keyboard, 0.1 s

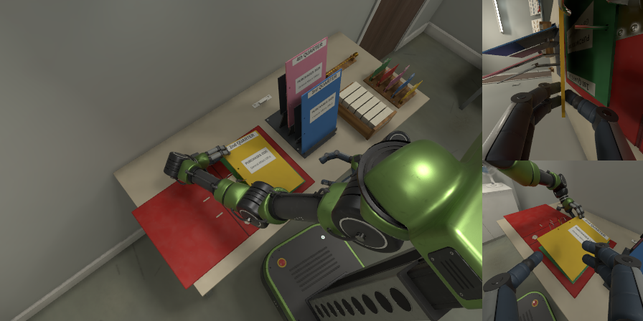R 337 942 465, -90 43 9, 3 -14 99, 59, tips 0 -39 145, 12 37 147, -12 37 146. L -5 1072 599, 80 24 55, -27 96 -2, 0, tips 0 9 144, 12 -8 146, -12 -5 145. Base. Camera 1922, 5 88 47, 100 -5 0

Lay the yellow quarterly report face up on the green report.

L> d1 i1
